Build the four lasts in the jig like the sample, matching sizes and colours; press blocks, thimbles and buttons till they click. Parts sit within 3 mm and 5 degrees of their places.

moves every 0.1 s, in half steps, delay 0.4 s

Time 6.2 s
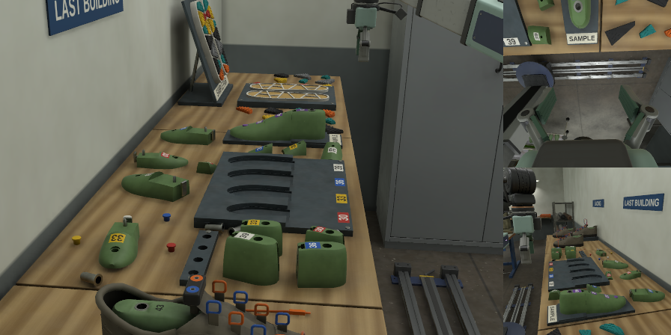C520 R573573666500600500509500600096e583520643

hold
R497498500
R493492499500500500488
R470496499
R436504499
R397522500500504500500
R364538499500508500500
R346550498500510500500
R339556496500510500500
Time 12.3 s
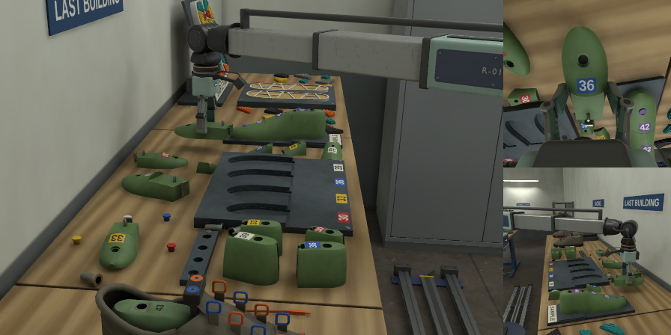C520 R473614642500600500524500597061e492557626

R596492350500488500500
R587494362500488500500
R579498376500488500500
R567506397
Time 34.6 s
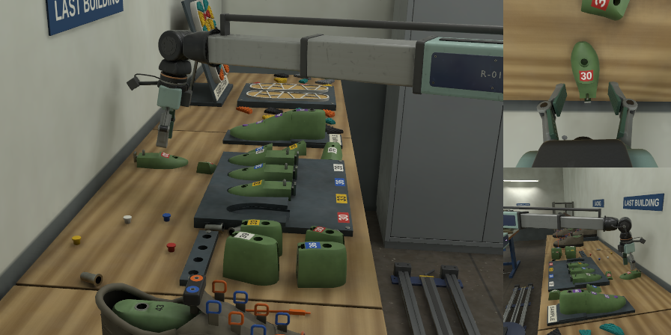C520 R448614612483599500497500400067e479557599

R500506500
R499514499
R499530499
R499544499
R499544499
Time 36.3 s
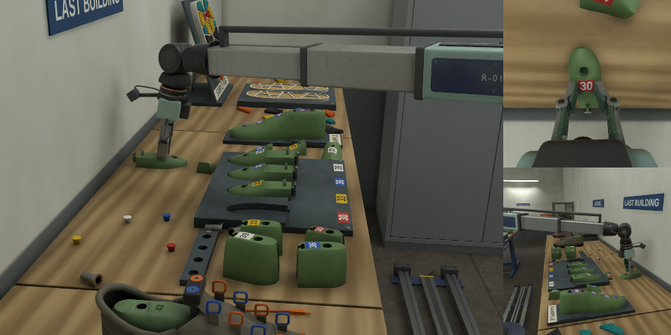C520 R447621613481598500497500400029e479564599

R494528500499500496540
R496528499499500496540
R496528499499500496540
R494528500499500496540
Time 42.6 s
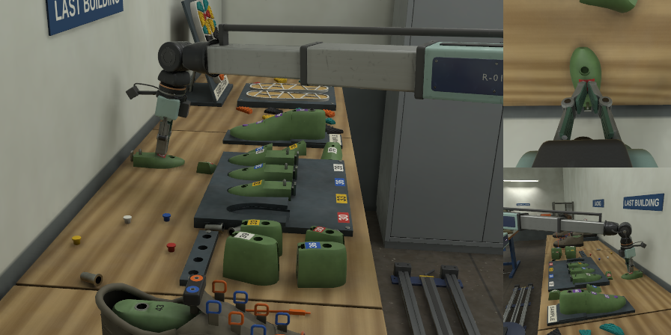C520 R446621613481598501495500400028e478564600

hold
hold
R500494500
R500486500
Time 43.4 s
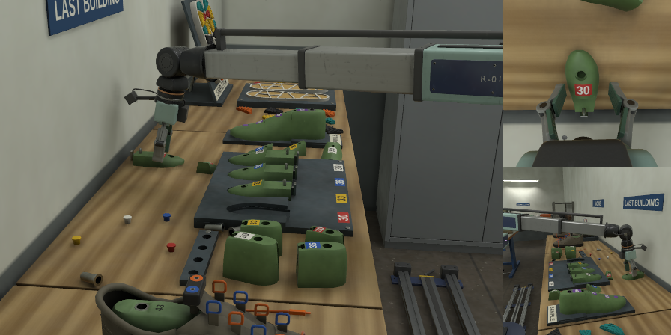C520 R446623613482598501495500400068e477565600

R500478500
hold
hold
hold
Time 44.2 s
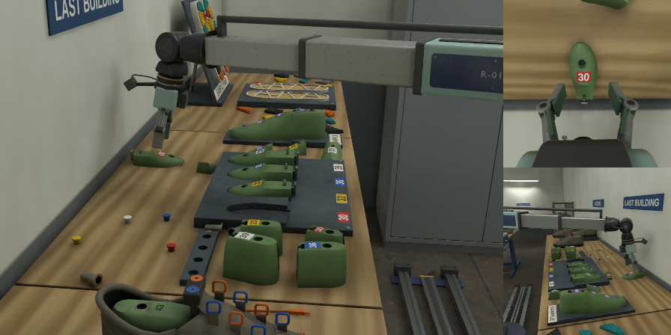C520 R446615613482598501495500400068e478558600

hold
R500504500
R500510500
hold
hold
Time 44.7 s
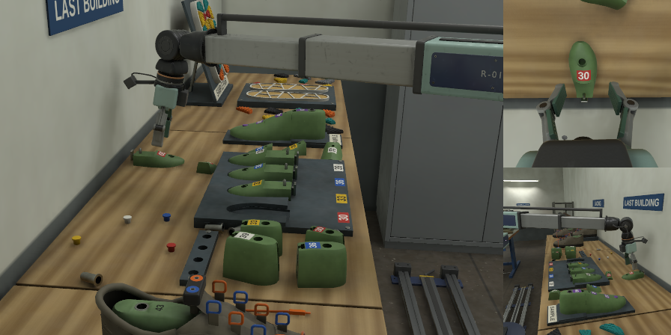C520 R446614613482598501495500400068e478557600

R500504500
hold
hold
hold
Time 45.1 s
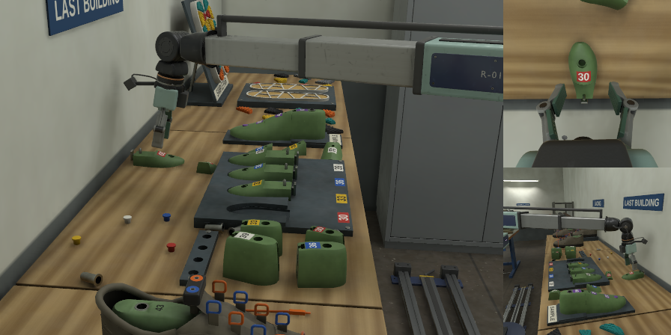C520 R446615613482598501495500400068e478558600

R497502503500502506500
R492508506500504514500
R486524509502506524500
R483540512502508530500
R486544509502506524500
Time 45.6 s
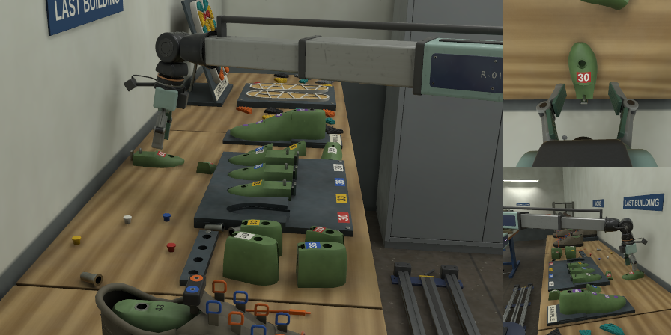C520 R446615613482598501495500400068e478558600

R492538506502504516460
R496526501502502507460
R497514500500502503460
R497506500499500501460
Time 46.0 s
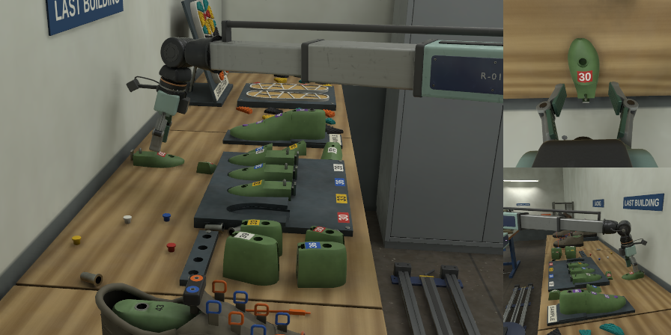C520 R444618614472596502492500400068e481562600

R497510500500500500490
R496518501499500499469
hold
hold
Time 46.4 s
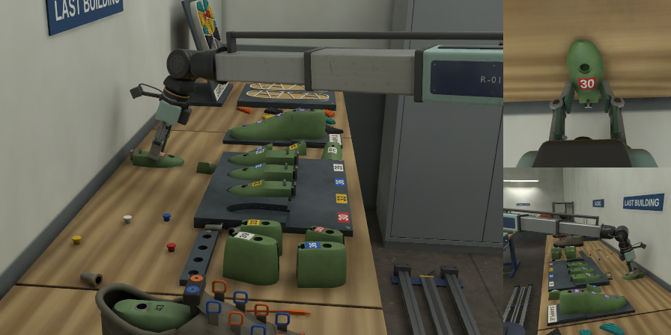C520 R443622615466594504490500400040e483567600

hold
hold
hold
R496526501500500497540
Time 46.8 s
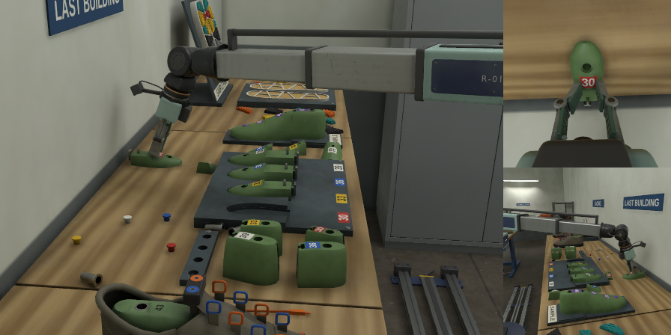C520 R443621615466594503490500401027e484566600

R496526501500500497540
R496526501500500497540
R494526503500500497540
R494520500500500497540
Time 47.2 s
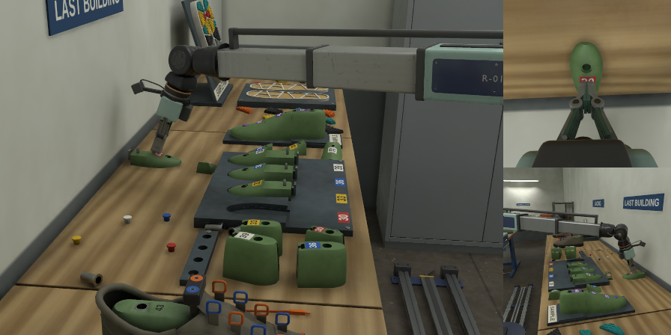C520 R444620615465594503490499401000e484565600

R497508500500500500520
R500502500500500500500
R500500500
hold
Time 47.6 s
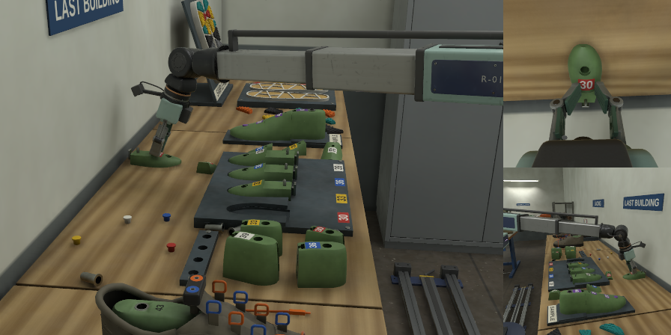C520 R443622615465594503490500401043e484567600

hold
R500494500
R500486500
R500468500
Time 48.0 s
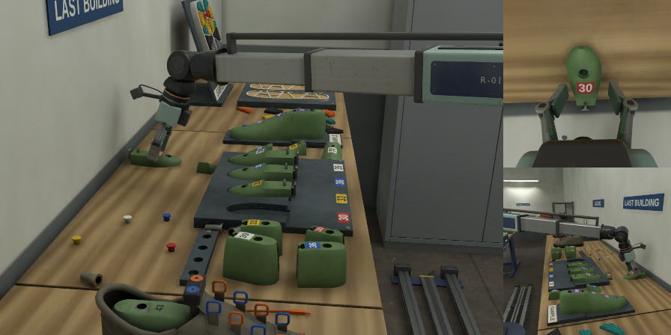C520 R443623615466594503490500401068e483568600

R500454500
R500456500
R500466500
R500482500
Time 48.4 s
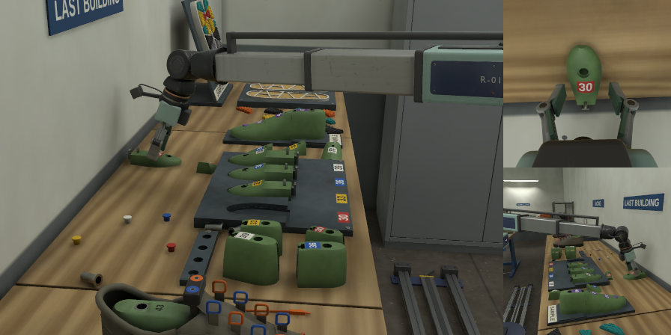C520 R443622615466594503490500401069e483567600

hold
hold
hold
hold
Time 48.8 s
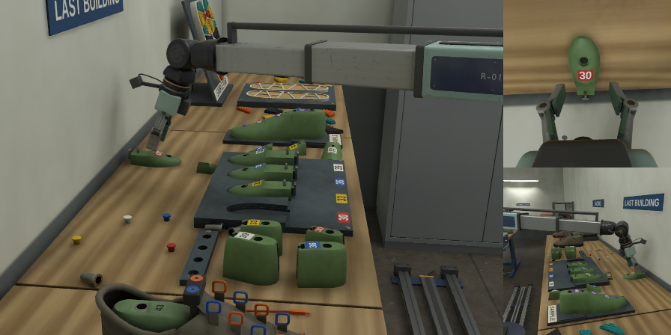C520 R443617615466594503490500401068e483561600

R500494500
R500488500
R500488500
R501492499
R501502499
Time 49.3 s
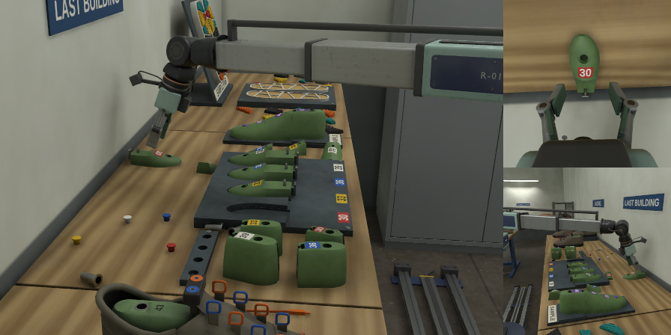C520 R443615615466594503490500401069e483560600

R501510499
hold
hold
hold
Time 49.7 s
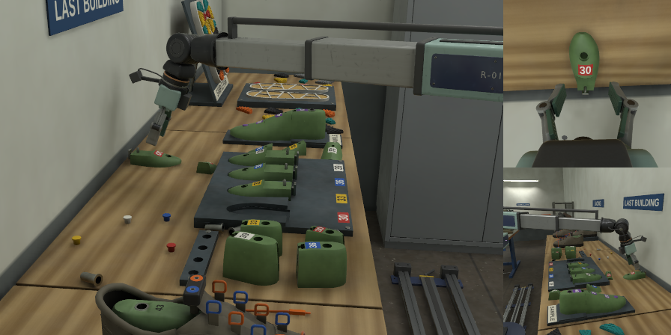C520 R443613615466594503490500401068e483559600

hold
R496506504500504500500
R492512506500508500500
R489530506500510500500
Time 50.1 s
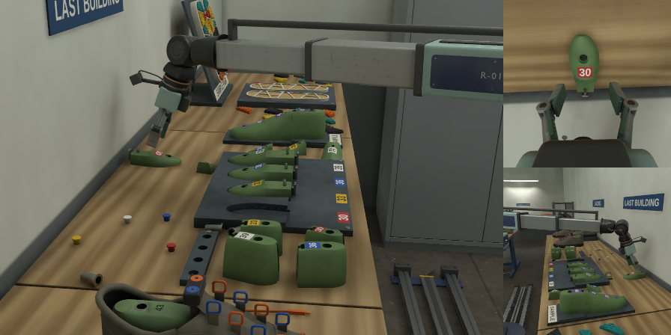C520 R443615615466594503490500401069e484560600

R489546506500508500500
R493548504500506500500
R497540503500504500460
R499524501500502500460
R497512500501500501460
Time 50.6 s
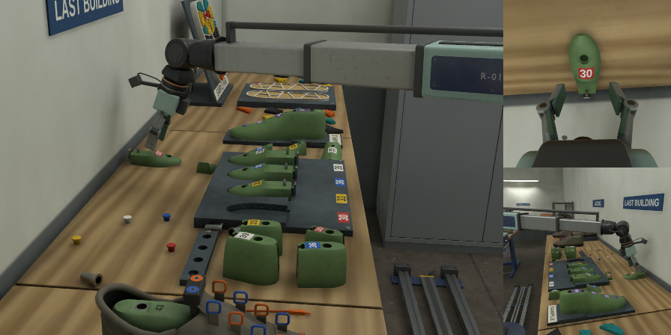C520 R442617616466594504486500401068e483561600

R497504500500500500460
R497502500500500500460
R500504500500500500490
R500504500501500499490
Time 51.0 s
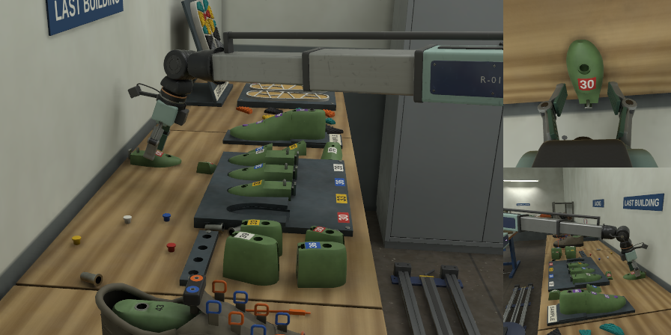C520 R441623616466594505484500401058e482567600

R500506500501500499490
R496516501501500499490
R496516501500500500490
R496516501500500500490
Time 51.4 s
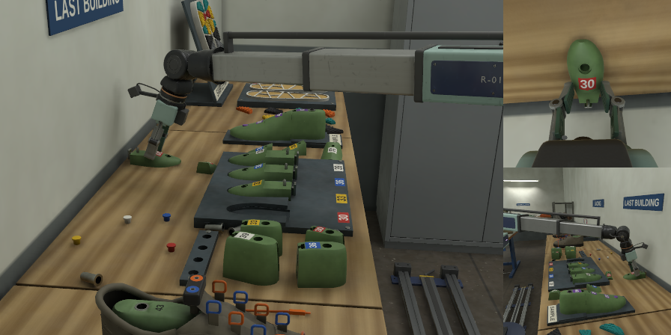C520 R441622616466594505484500401041e482567600

R496520501500500500490
R494520503500500500490
R493522502500500500490
R493524502499500499490
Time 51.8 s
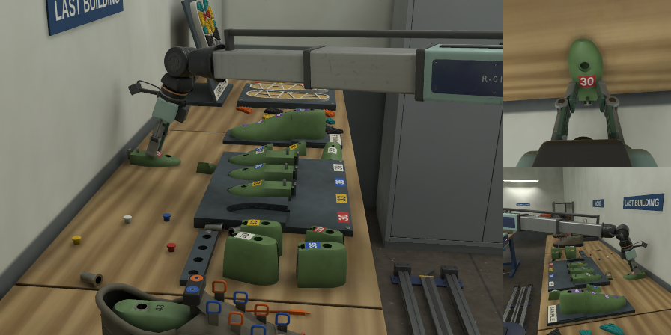C520 R442621616466594506484500401030e482566600

R493524502500500500490
R494528500499500499540
R494528500500500500540
R494528500499500499540
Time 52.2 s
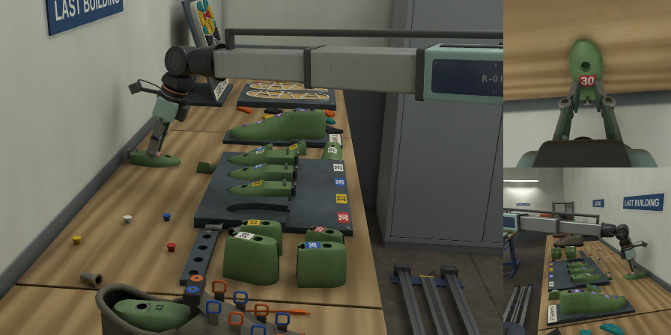C520 R442620616466594506484500401022e482566600

R494526500499500499540
R494518503500500500531
hold
hold
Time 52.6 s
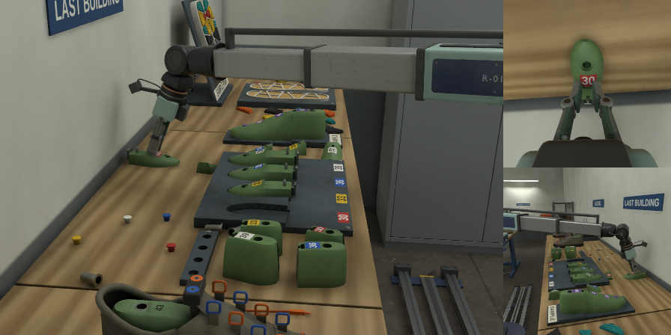C520 R442620616466594506484500401025e482565600

hold
hold
hold
R500494500
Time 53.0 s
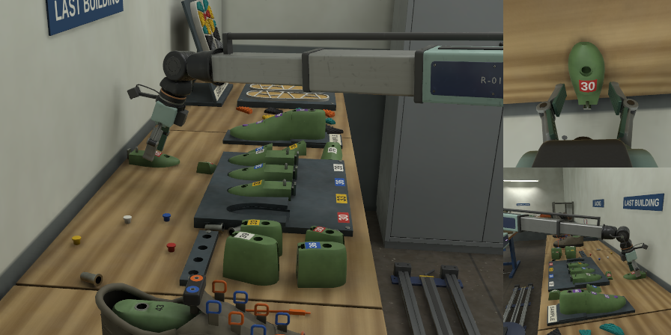C520 R441623616466594506484500401068e481568600

R500486500
R500466500
R500452500
R500452500
R501464499
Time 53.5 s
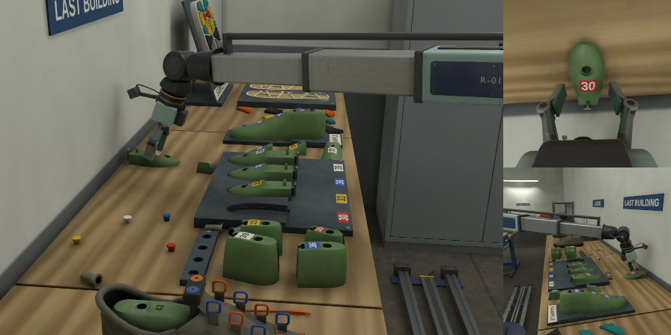C520 R441623616466594506484500401068e481568600

hold
R500490500
hold
hold
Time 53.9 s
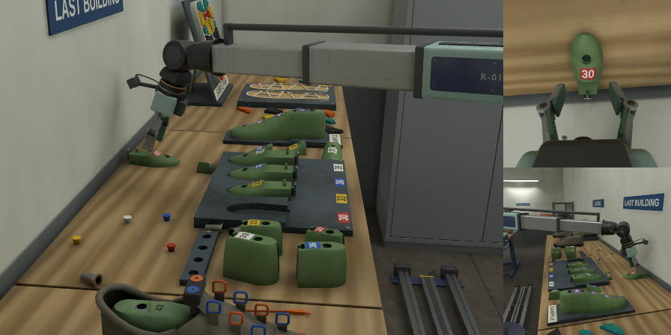C520 R441616616466594506484500401068e481562600

hold
R504506499500504500500
R507514498499508501500
R510532496499508501500
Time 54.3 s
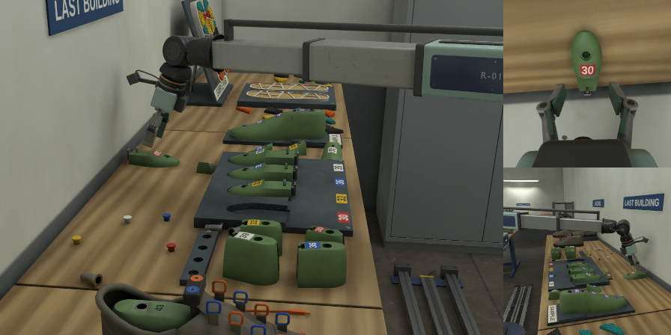C520 R441615616466594506484500401068e481560599

R508546497500508500500
R506548497
R503538497
R501522499
hold
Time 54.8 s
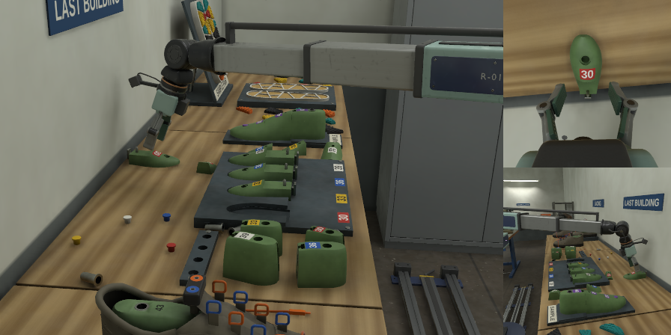C520 R442617616466594506481500402068e482562599

hold
R500502500
hold
hold
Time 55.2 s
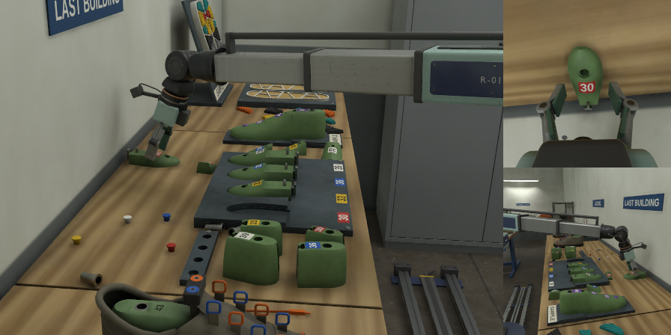C520 R443623615466594507479500402068e483567598

R500500500500500500460
R500500500500500500460
R500500500500500500460
R500500500500500500460
R500504500500500500460
hold
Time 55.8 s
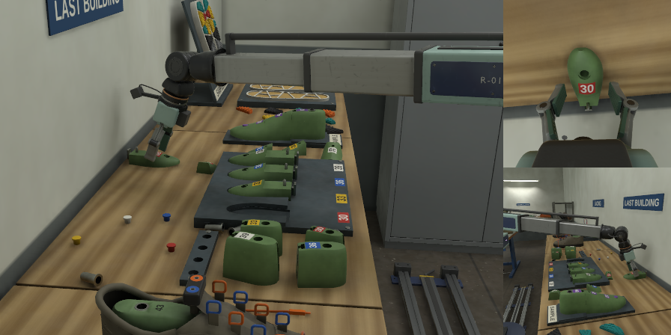C520 R443623615466594507479500402066e483568598

hold
R497520500499500499500
R496520501
hold
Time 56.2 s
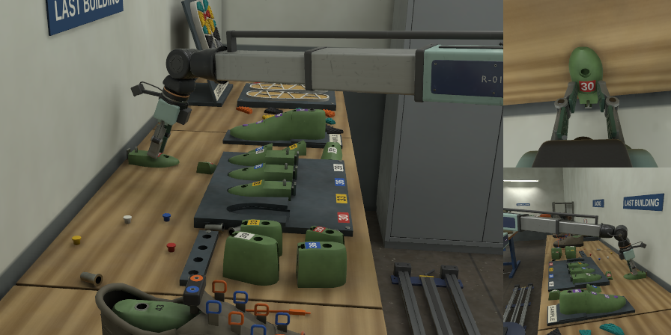C520 R443621615466594508479500402028e483566598

hold
hold
R496520501500500497540
R494520503500500497540
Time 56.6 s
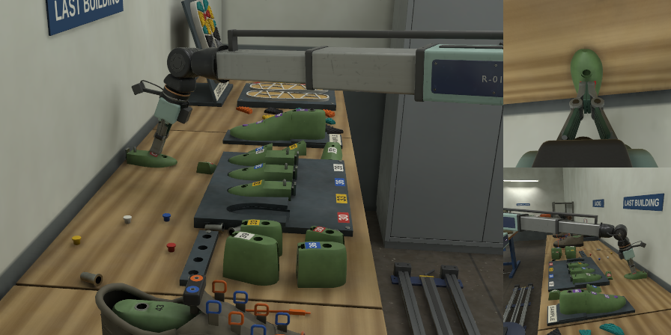C520 R443621615465593507479500402000e484566598

R494520503500500497540
R494520503497500497540
R496516499499500499537
hold
hold
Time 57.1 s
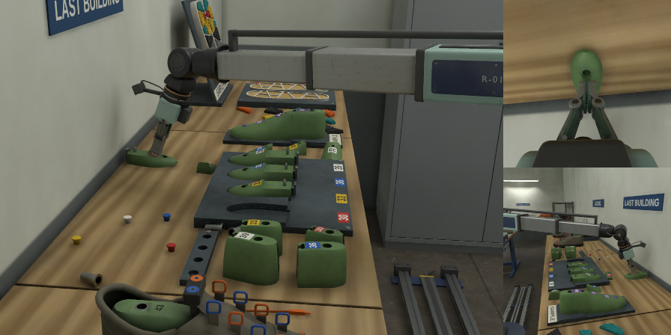C520 R443621615465593508479500402004e484566598

hold
hold
hold
hold
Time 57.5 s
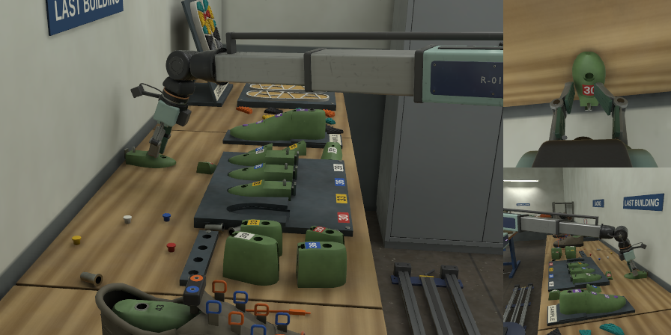C520 R443623615466594507479499402042e483567598

hold
R500494500
R500486500
R500468500
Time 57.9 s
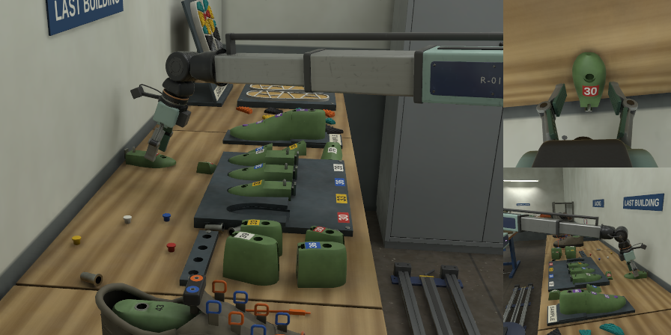C520 R442623615466594507479500402068e483568598

R500454500
R500454500
R500464500
R500480500
hold
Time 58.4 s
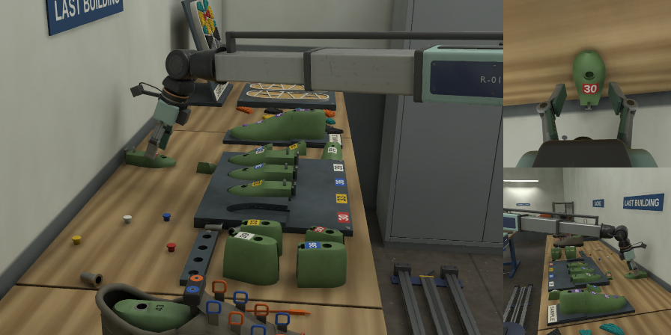C520 R443621615466594507479500402068e483566598

hold
hold
hold
R497500500500500503506
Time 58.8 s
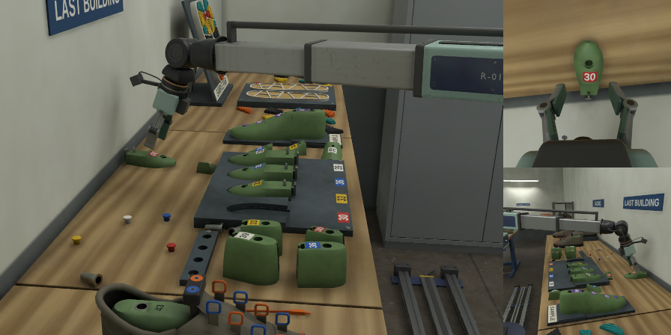C520 R442615615466594507479500402068e483561598

R493502502502502507500
R486504500503506517500
R479508499506508525500
R476516499506510528500
R476524499507510527500
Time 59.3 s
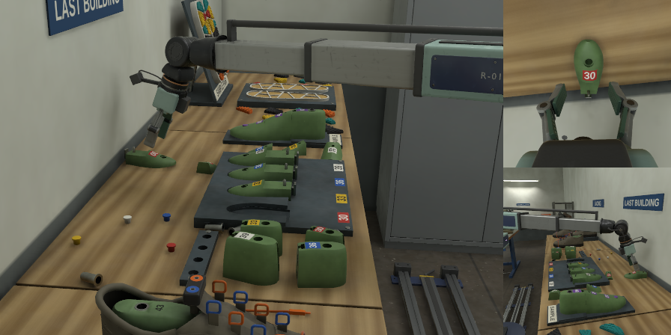C520 R442615615466594507479500402068e483560598

R480544500506506520500
R489556500
R496554501
R500542500500500503460
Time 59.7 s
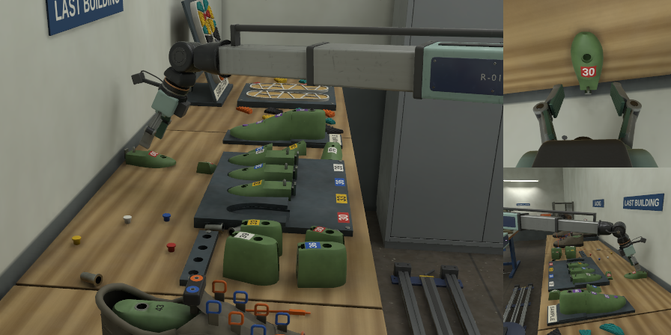C520 R440616615456589511475500403074e486563596

R500524500500500500460
R500512500500500500460
R497506500500500500460
R497504500500500500490
